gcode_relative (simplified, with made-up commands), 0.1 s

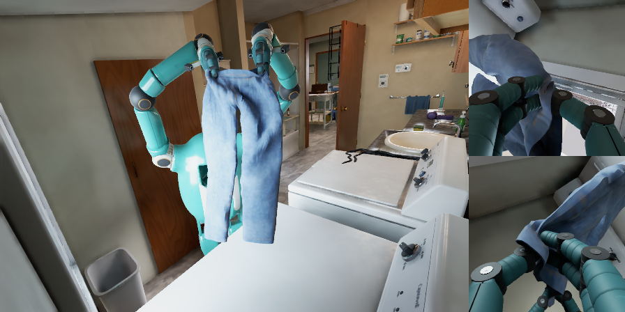R 433 -7 609, 87 -6 -49, -47 24 -85, 0, tips 0 -10 146, 12 1 147, -12 3 147. L 495 107 607, 76 -39 -53, 46 -26 85, 0, tips 0 3 145, 12 -11 146, -12 -10 146. Base. Camera 1078 -144 598, -91 23 -34, 28 95 -11

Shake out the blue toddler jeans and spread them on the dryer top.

T1 G91 G1 X23.0 Y-12.2 Z-32.5 A2.0 B4.1 C-0.1 S0.0
T2 G91 G1 X22.3 Y-12.2 Z-32.2 A2.0 B3.8 C0.1 S0.0
M100 (base) 0.3 -0.2 0.0
